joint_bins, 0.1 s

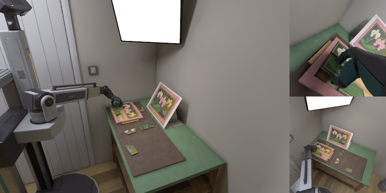R joints -51 75 129 -31 -50 56, 524 495 46, 0 0 -100, 98 18 0, 45, tips 15 18 122, 23 79 123, 6 78 122, -8 28 65, -17 31 57. Torso joints 706. Base. Camera 491 -1055 868, 18 89 -42, 98 -20 0

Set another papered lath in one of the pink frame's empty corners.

128 127 129 128 128 128 83 128 128 128 128 128 128 128 128 128 128 128 128 128 128 128 128 128 128 128
